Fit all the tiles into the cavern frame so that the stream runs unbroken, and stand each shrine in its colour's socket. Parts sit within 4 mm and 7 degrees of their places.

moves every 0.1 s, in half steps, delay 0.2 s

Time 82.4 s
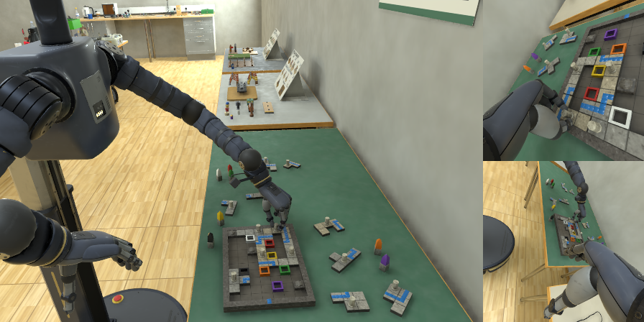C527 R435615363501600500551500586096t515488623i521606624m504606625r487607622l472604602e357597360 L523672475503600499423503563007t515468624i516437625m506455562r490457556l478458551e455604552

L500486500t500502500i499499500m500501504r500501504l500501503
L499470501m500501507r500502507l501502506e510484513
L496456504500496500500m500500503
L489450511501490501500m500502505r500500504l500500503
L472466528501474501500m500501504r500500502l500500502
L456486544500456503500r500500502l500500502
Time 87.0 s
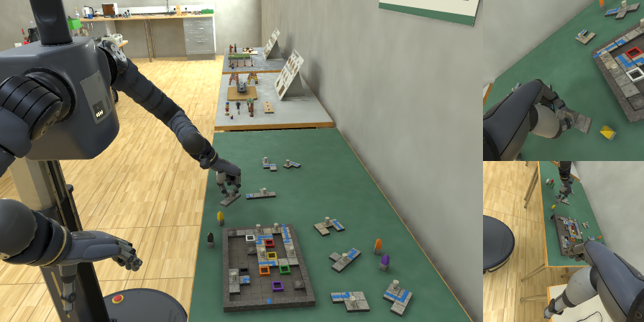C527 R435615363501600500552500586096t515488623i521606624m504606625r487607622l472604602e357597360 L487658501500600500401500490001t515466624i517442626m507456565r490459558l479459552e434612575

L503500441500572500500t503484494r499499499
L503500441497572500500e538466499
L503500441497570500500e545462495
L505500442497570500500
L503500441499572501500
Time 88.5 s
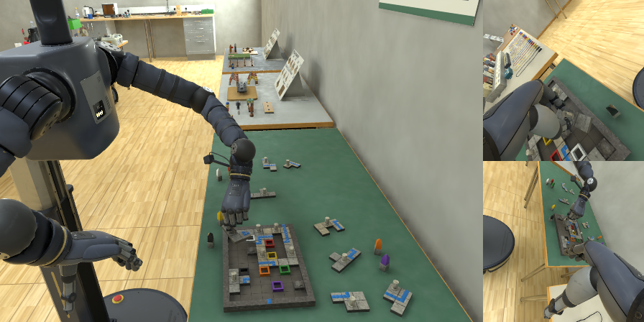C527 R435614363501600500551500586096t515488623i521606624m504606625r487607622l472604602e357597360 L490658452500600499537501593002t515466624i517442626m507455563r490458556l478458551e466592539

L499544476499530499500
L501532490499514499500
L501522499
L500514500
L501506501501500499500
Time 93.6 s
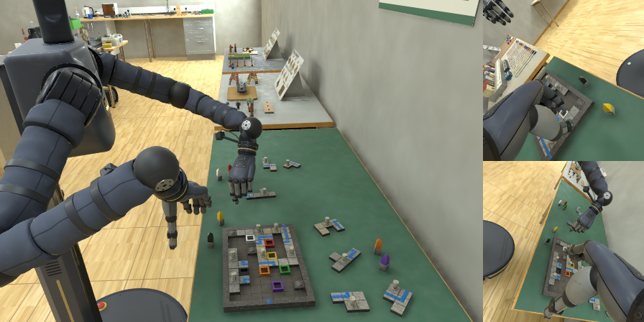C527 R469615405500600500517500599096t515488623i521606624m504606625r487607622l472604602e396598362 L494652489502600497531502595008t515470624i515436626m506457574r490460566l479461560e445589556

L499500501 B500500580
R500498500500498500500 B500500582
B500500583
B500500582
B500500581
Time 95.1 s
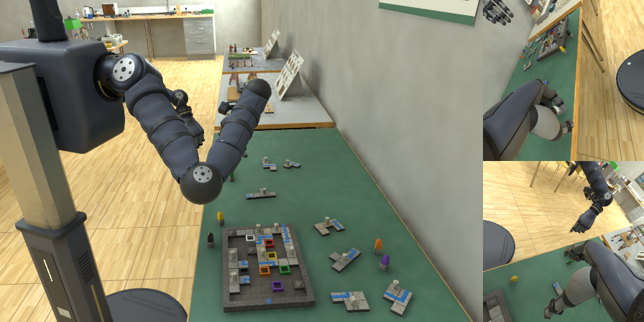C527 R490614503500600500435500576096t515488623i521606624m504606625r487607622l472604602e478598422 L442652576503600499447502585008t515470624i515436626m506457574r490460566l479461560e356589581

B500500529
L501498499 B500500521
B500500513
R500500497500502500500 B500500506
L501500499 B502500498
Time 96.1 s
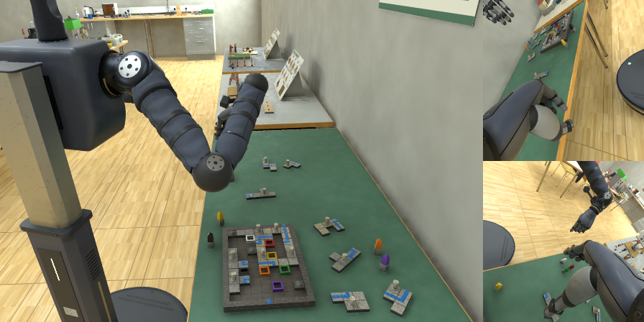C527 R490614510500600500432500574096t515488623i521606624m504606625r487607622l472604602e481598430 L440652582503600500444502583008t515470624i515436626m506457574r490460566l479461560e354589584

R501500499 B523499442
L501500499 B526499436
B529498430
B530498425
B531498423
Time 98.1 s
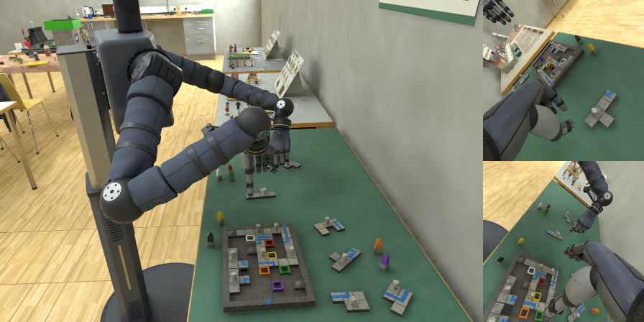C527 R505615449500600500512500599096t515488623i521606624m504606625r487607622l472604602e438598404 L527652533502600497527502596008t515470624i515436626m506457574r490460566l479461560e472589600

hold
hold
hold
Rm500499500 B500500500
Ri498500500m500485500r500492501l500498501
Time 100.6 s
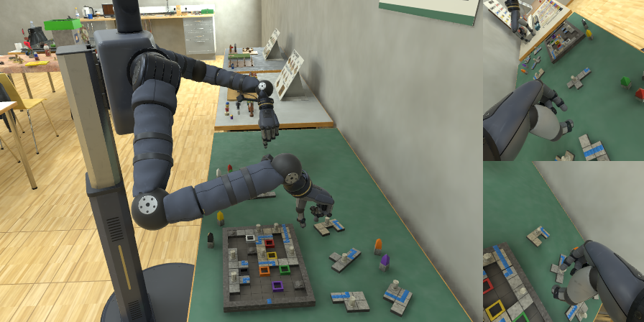C527 R546647444499600500589501546016t515523624i516566625m506543574r490540566l479539560e449611413 L520647579502600499491501600008t515470624i515436626m506457574r490460566l479461560e451585634

R582578492497556497500t500502500i500498500m501500500r501500500l501500500 L484502617499474501500e445488538
R558568493497540497500t501511497i502490497m500500499r500500499l500500499 L484500617500474500500
R533548496497522497500t502522492i503481492m500500497r500500497l500500498 L485498616501474501500
R514526497500510497500t500502500i500498500m499500500r499500500l500500499 L482500616501474501500
Rt500506499i501495499m500500498r500500499l500500499 L482500616501474501500
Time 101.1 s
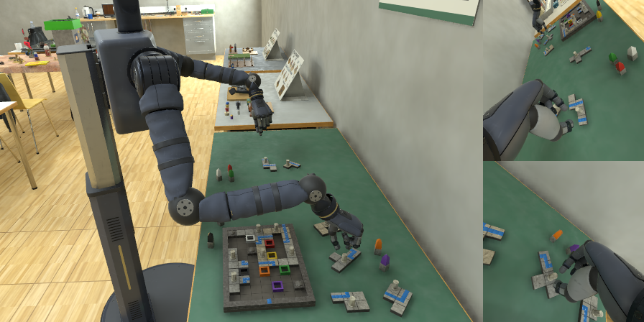C527 R568668442499600500600501497000t516538621i517554622m506544573r490540565l479539559e465623433 L515647615501600499464501593008t515470624i515436626m506457574r490460566l479461560e433581647

Rt499490504i498512504m500500502r500500502l500500502 L484500617501474501500e472486517
L485500616500474500500e480484514
L485500616500474500500
R500500500 L485500613501474501500
Rt500498500 L484500603501476501500
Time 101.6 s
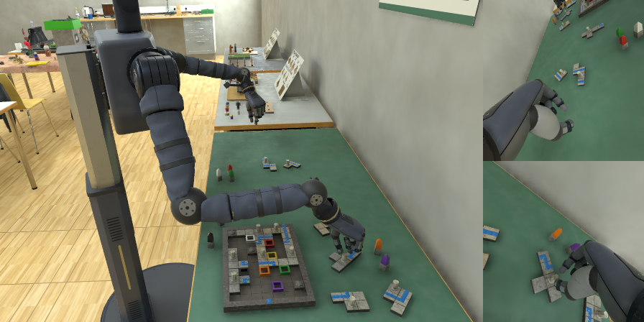C527 R569669442500600501600500495005t515532624i516562625m506544574r490540566l478539560e465624434 L511647644501600499444501583008t515470624i515436626m506457574r490460566l479461560e426579650

L488500585501482501500
L493500558501488501500
L497500531500492500500
L499500513
hold
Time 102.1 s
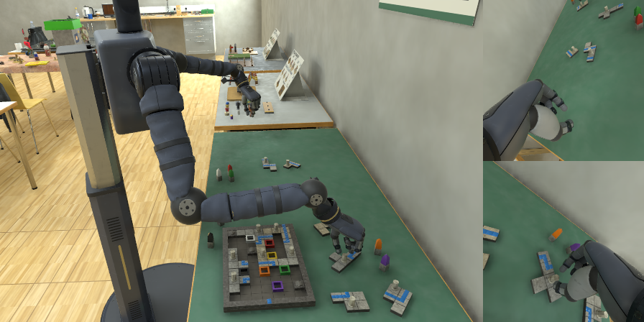C527 R569669442500600500600500495009t515530625i515563625m506544574r490540566l478539560e465624434 L507647667500600500430500572008t515470624i515436626m506457574r490460566l479461560e427579650

hold
hold
R499522501
R497540500499502501500
R497530500
hold
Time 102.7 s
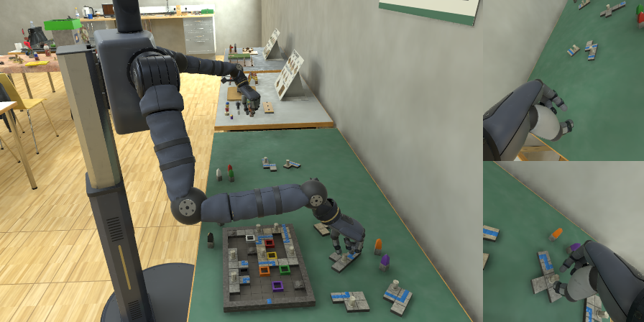C527 R569673442500600500600500495009t515529625i515563625m506544574r490540566l478539560e465625436 L507647668500600500430500571008t515470624i515436626m506457574r490460566l479461560e427579650

hold
hold
Rt500506500i500495500
R500502500
Rt500506500i501494500
Rt500502499i500498499
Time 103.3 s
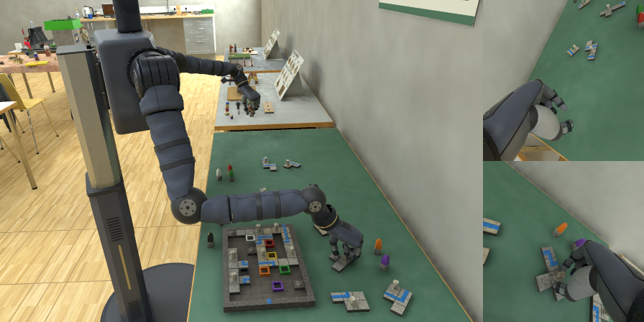C527 R568675442499600500600501494006t515532625i515561626m506544574r490540566l478539560e465625436 L507647668500600500430500571008t515470624i515436626m506457574r490460566l479461560e427579650

Rt501508497i501492497m500500499r500500499l501500499
Rt501514495i502486495m500500497r500500497l501500497
Rt502518494i503483494
Rm500500497r500500497l501500497
Rm500500497r500500497l501500497
R496490501500496500500m500500497
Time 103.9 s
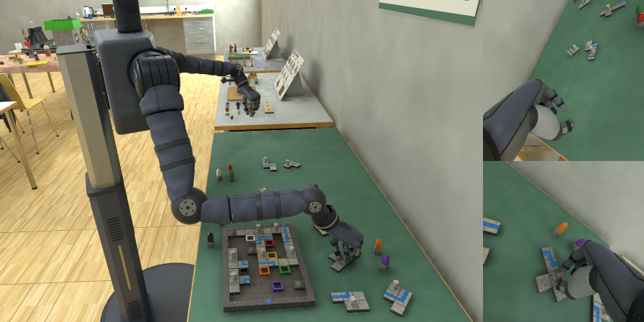C527 R568675442499600500600501494002t515534624i516558625m506544572r490540564l479539557e465625436 L507647668500600500430500571008t515470624i515436626m506457574r490460566l479461560e427579650

R489478503500492500500m500500497r500500497l500500498
R469456508500482497500m500500497r500500497l500500498
R446438514500472497500
R422436521500458500500m500500497r500501498l500501498
R402446526500446500500
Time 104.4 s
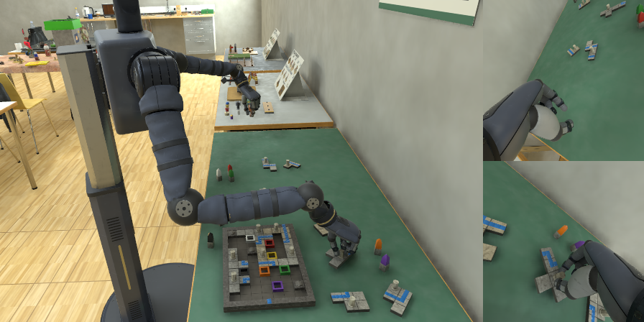C527 R565670443500600500600500502001t515535624i516558625m506544568r490540559l479539554e461624432 L507647668500600500430500571008t515470624i515436626m506457574r490460566l479461560e427579650

R394466529500440500500m500500497r500501499
R394486529500440500500e428454447
R401498528501444501500m500501498r499501499l500501499e435458460
R412506525501450501500
R436522518501462501500
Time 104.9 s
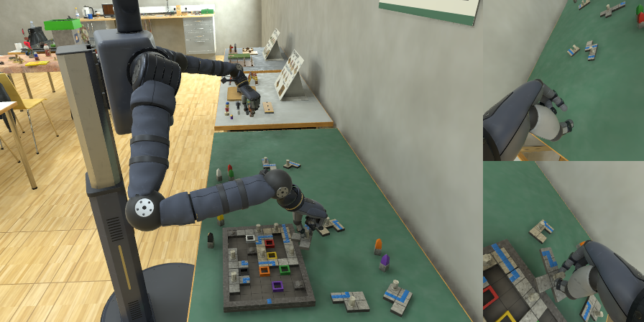C527 R537658450502600499585499553002t515535624i516558625m507544564r491541557l479540552e439611414 L507647667500600500430500571008t515470624i515436626m506457574r490460566l479461560e427579650

R460538511503476500500r500501499l500501499
R480538506501488501500
R493528501
R499520499
R499514501
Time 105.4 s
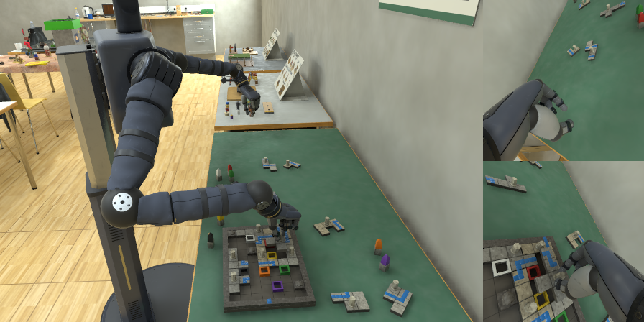C527 R524665454502600500569498572002t515535624i516558625m507545563r490542556l478542551e434607411 L507647668500600500430500571008t515470624i515436626m506457574r490460566l479461560e427579650

hold
hold
hold
R501502499500498500500
R504504499501496501500
R504506499503498503500
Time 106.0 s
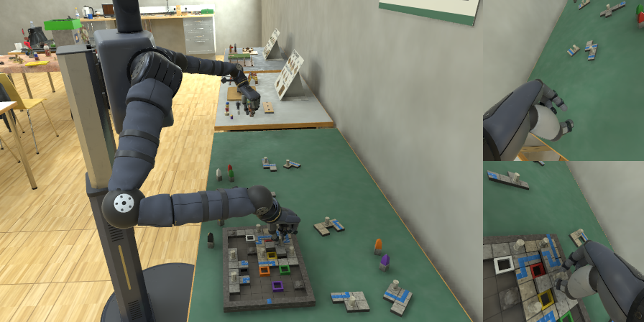C527 R524668454502600500569499572002t515535624i516558625m507545563r490542556l478542551e434608412 L507647668500600500430500571008t515470624i515436626m506457574r490460566l479461560e427579650

R503508500
R500510500
R500510500
R500510500
R500510500
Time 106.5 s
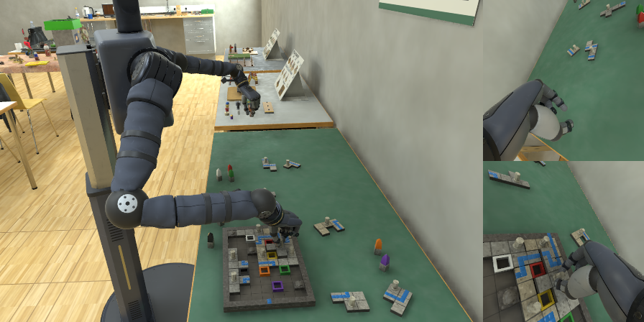C527 R525670454500600501568499573002t515535624i516558625m507545563r490542556l478542551e435609412 L507647668500600500430500571008t515470624i515436626m506457574r490460566l479461560e427579650

R500508500
hold
hold
Rt502513496i502488496r500501500
Rt501504499i501496499
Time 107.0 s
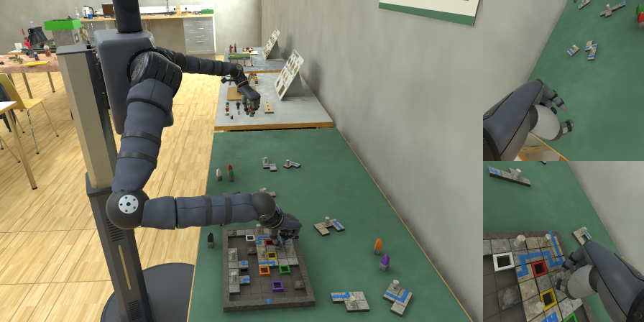C527 R525672454501600501568499573004t515533625i516560626m507545563r490542556l478542551e436609413 L507647668500600500430500571008t515470624i515436626m506457574r490460566l479461560e427579650

Rt500499500i500501500r500499500
Rt500498500i500502500r500499500
Rt500497500i499503500
Rt500497500i499503500
hold
Rm500499504r500499502l500499503
Rr500499506
Rm500499508l501498506
R500498500m500500505l501499503
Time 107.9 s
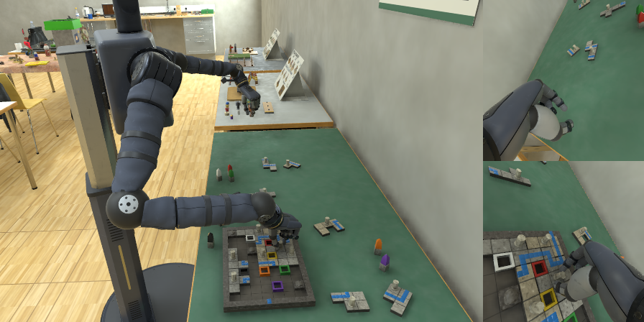C527 R525672454500600501568499573009t515530624i515564626m507544565r490541558l478541553e436609413 L507647668500600500430500571008t515470624i515436626m506457574r490460566l479461560e427579650

R500488500r500500502l501498503
R500476500m500500502r500500502l501499503
R500466500m500500502r500500502
R499464501500498500500r500500502l500500502
R499478510m499500502r500500502
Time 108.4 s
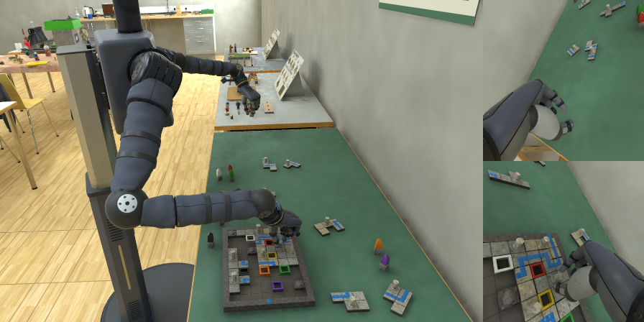C527 R525667454501600501568499573008t515530624i515564626m507544571r490541564l479539558e435608411 L507647668500600500430500571008t515470624i515436626m506457574r490460566l479461560e427579650

R500492525500496500500l500500501
R500498554500492500500m500500502
R501500581500488500500r500500501
R501500603500484500500m500500501e538534530 L501500501
R498500617500482500500e545542540
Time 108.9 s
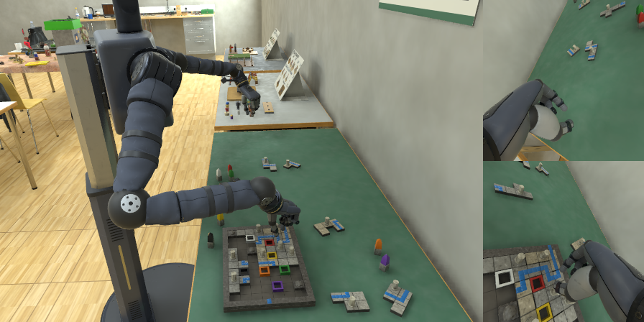C527 R525665462500600501564499576008t515530624i515564626m506544574r490541565l479539559e437608411 L507647667500600500430500571008t515470624i515436626m506457574r490460566l479461560e427579650

R499500622500480500500e549544547
R499498622500480500500e552544553
R499498622500482500500e552542561
R498500620500482500500e550540568
R498500620500480500500e550536577
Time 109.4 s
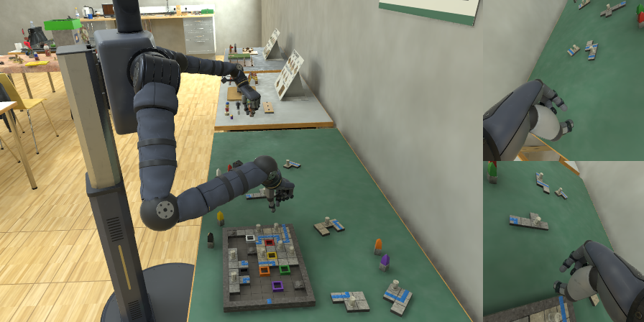C527 R524665495500600500550499587008t515530624i515564626m506543574r490540566l479539560e450619423 L507647668500600500430500571008t515470624i515436626m506457574r490460566l479461560e427579650

R499500622501480501500e549532581
R499500622503482500500e548528585
R499500622501482499500e546522589
R498498620500482500500e546514592
R498498620500482500500e545506594
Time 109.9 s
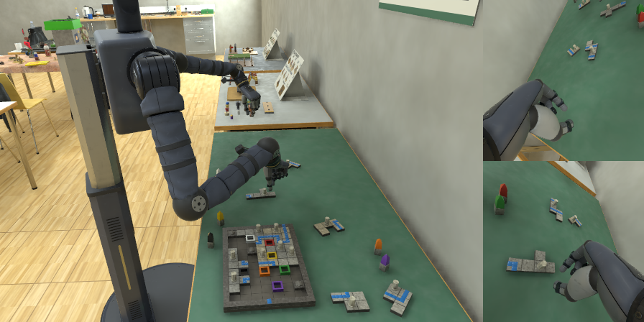C527 R523665532500600501531500595008t515530624i515563626m506543574r490540566l479539560e466630450 L507647668500600500430500571008t515470624i515436626m506457574r490460566l479461560e427579650

R498500623501480499500e550498588
R498498623501480499500e563484578
R499498622500482500500e580466570
R499500619500482500500e579458574
R501500617501482499500e553462591
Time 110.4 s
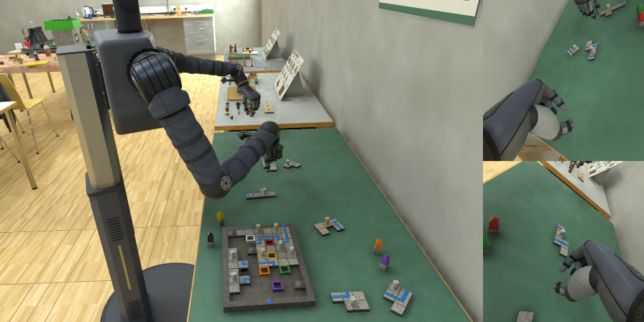C527 R523665562500600500515500599008t515530624i515563626m506544574r490540566l479539560e478629470 L507647668500600500430500571008t515470624i515436626m506457574r490460566l479461560e427579650

R498500615503482500500
R497506599503484500500
R497512579503488500500e512466575
R500520548e512474547
R501522521500498500500e508486520
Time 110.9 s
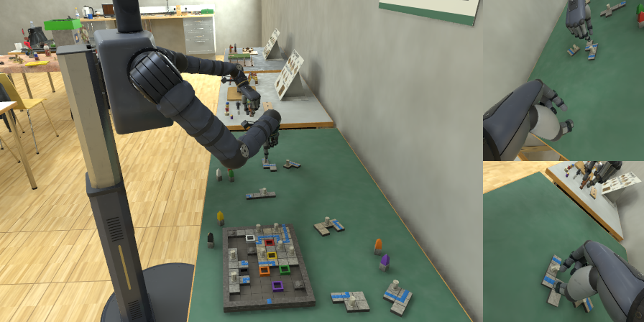C527 R522666592500600499498501600008t515530624i515563626m506544574r490540566l479539560e491618495 L507647668500600500430500571008t515470624i515436626m506457574r490460566l479461560e427579650

R501516504e503496506
hold
R499500499503500500500
hold
R500500500
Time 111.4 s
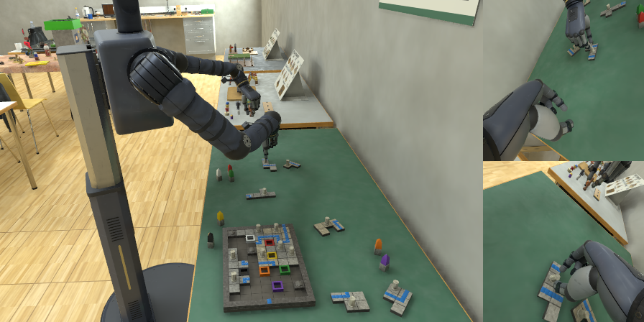C527 R522669597500600500496500600008t515530624i515563626m506544574r490540566l479539560e493614501 L507647668500600500430500571008t515470624i515436626m506457574r490460566l479461560e427579650

R500502500
R501520501e506494503
R501536501e508490506
R503526500
hold
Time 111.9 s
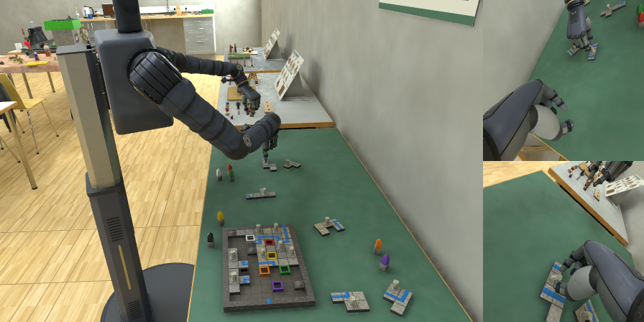C527 R522673598500600500496500600008t515530624i515563626m506544574r490540566l479539560e494613502 L507647668500600500430500571008t515470624i515436626m506457574r490460566l479461560e427579650

hold
hold
Rt500505500i500495500
R500502500i501494500e509494497
Rt500505500i501494500e513492496
R501502499t500501500
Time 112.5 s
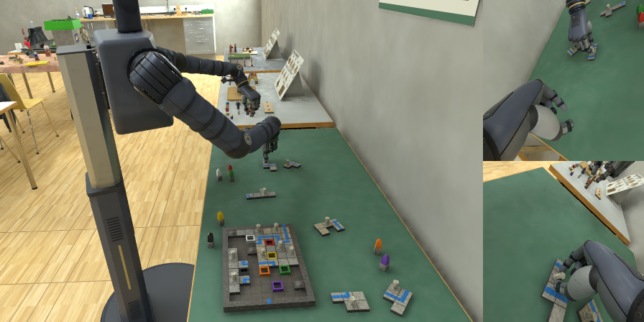C527 R522674598500600500496500600005t515532625i515561626m506544574r490540566l479539560e494613502 L507647668500600500430500571008t515470624i515436626m506457574r490460566l479461560e427579650

Rt501507497i501492497m500500499r500500499l500500499
Rt501514495i502486494m500500497r500500497l500500498
Rt502518494i503482493l501500497
Rt502518494i503484494m500500497r500500497
R499498499m500500497r500500497l501501497
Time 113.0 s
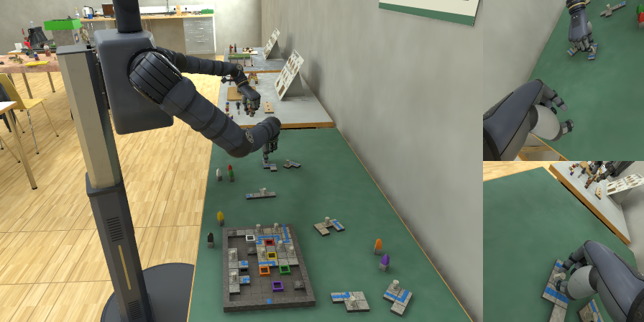C527 R522675598500600500496500600002t515534624i516558625m506544572r490540564l479539558e496612502 L507647668500600500430500571008t515470624i515436626m506457574r490460566l479461560e427579650

R499488493m500500497
R497472483m500500497r500500497l500500498
R495448458m500500497r500500497l500500498
R492430429
R489436401m500500497r500501497l500501498e522508391
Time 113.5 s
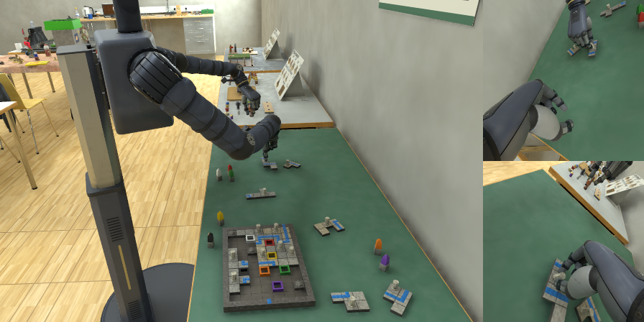C527 R522669593500600500496500600002t515534624i517558626m506544568r490540560l479539554e498614495 L507647668500600499430500571008t515470624i515436626m506457574r490460566l479461560e427579650

R487456384
R485478377m500500497l500501498
R484494375m500501498r499501499l500501499
R484500375
R485500374
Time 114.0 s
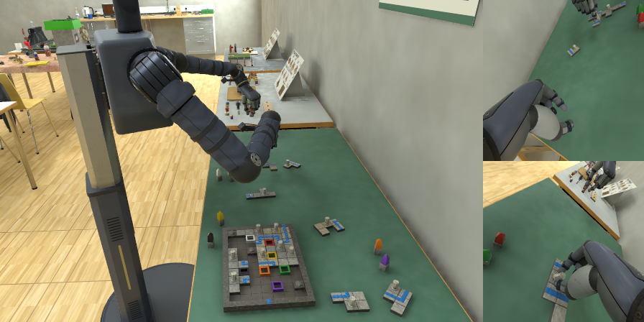C527 R519658562501600501497500600002t515534624i517558626m506544564r490541557l479541551e499616462 L507647668500600500430500571008t515470624i515436626m506457574r490460566l479461560e427579650

R485500374t503517494m500500499r500501499
R485500374
R485500374500500500500
R485500374
R484500375
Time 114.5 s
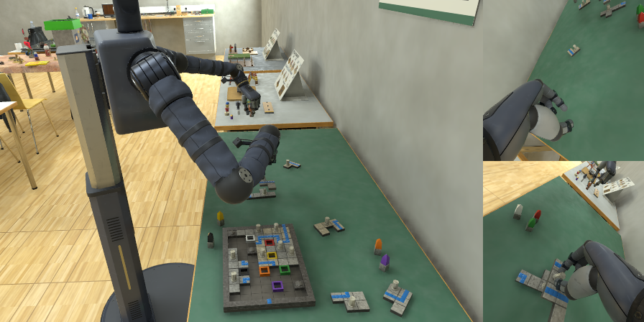C527 R515658531501600501497499600002t515534624i517558626m506545563r490542556l478541551e493610435 L507647668500600500430500571008t515470624i515436626m506457574r490460566l479461560e427579650

R485500377
R485502377
R487502375
R485500377
R485500380
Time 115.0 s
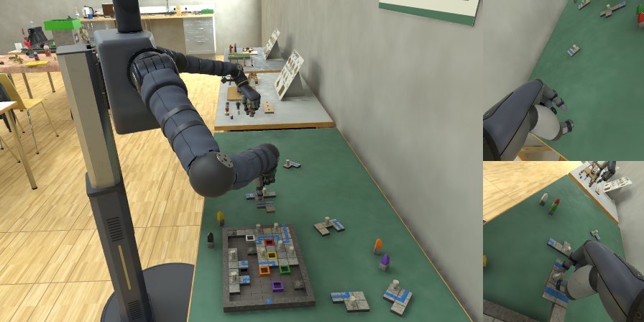C527 R511658496501600501497499600002t516534624i517558626m506545562r490543556l478541551e484586407 L507647668500600500430500571008t515470624i515436626m506457574r490460566l479461560e427579650

R487500390
R488500402
R491500405e499422499 Le500502500
R489500398e489438497
R489498392e482448496
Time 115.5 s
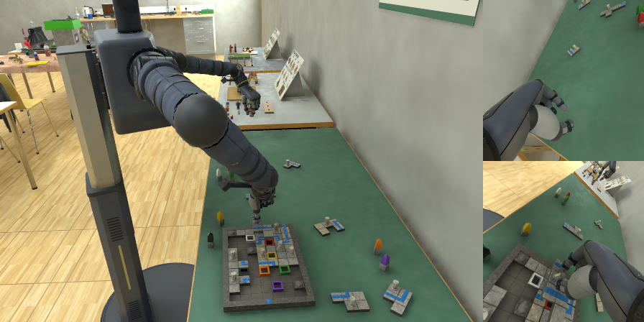C527 R508659463501600500497500600002t516534624i517558626m506545562r490543556l478541551e482550397 L507647668500600500430500571008t515470624i515436626m506457574r490460566l479461560e427579650

R487500390e477464494
R488504394501500499500e472482491
R489518418e476510490
R490534445e486528491
R495538472499500501500e499534496
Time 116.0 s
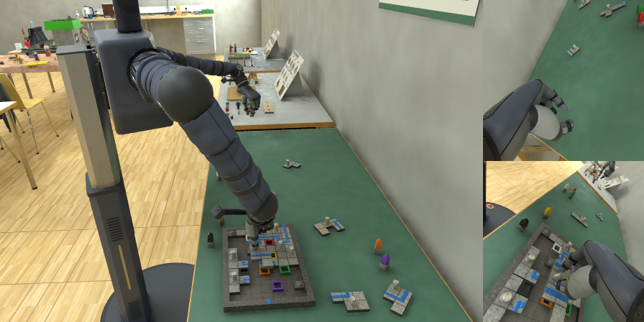C527 R505660435502600502497498600002t516534624i517558626m506545562r490543556l478541551e475543395 L507647668500600500430500571008t515470624i515436626m506457574r490460566l479461560e427579650

R497534489e504530499
R499524499e501520499
R499514501e503514500
Re499504499
hold
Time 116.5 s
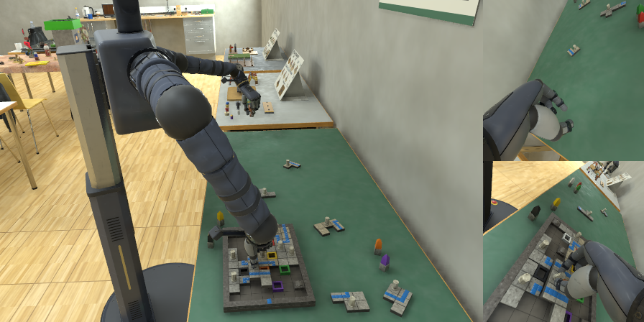C527 R505667432501600501497499600002t516534624i517558626m506545562r490543556l478541551e475549395 L507647668500600500430500571008t515470624i515436626m506457574r490460566l479461560e427579650

hold
hold
R501500499
R501500499501502496500
R500502500t504517494
R500504500
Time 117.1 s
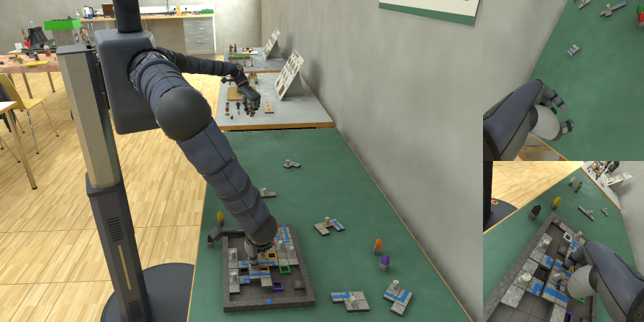C527 R505668431502600501498499600002t516534624i517558626m506545562r490543556l478541551e475550394 L507647668500600500430500571008t515470624i515436626m506457574r490460566l479461560e427579650

R500508500
R500508500
R500508500
R500508500
R499510501
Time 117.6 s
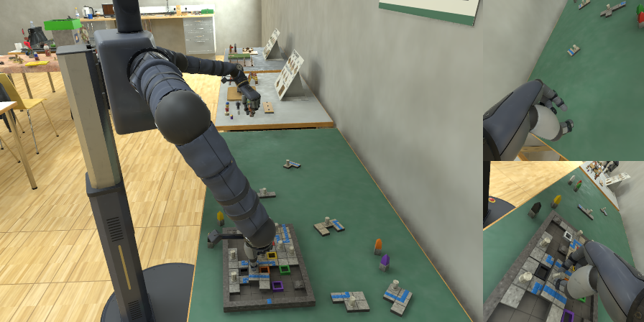C527 R505670432503600502498498600002t517534624i517558626m506545562r490543556l478541551e475552394 L507647668500600500430500571008t515470624i515436626m506457574r490460566l479461560e427579650

R499498499
hold
hold
hold
hold
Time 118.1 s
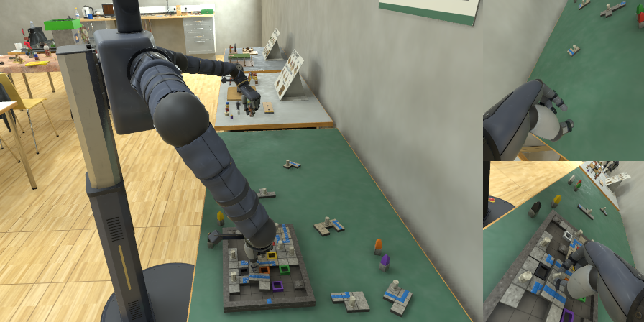C527 R505670431503600502498498600002t517534624i517558626m506545562r490543556l478541551e474552394 L507647668500600500430500571008t515470624i515436626m506457574r490460566l479461560e427579650

hold
R497496500
R499492499
R500490500t501517494
R500492503
R501494501
